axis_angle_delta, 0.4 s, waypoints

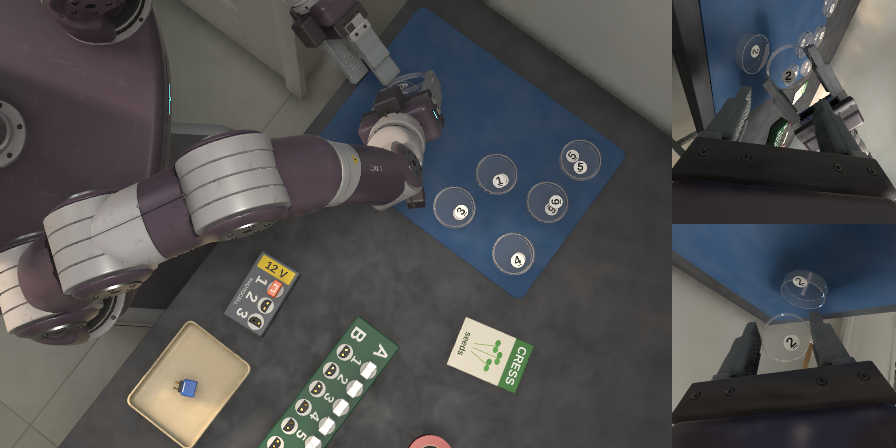R 465 110 68, 13 66 -74, -86 -30 -42, 58. L 411 127 97, 62 -59 -52, 47 -25 85, 74. Base. Camera 387 -253 1326, -1 14 -99, 100 6 0

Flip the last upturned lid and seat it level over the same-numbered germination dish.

right position: -0.2 0.3 0.1; rotation: -0.14 -0.65 0.75 46.5; gripper: 5.5
left position: -6.4 -1.2 -1.4; rotation: 0.69 0.73 0.05 1.2
base: 0.0 0.0 0.0
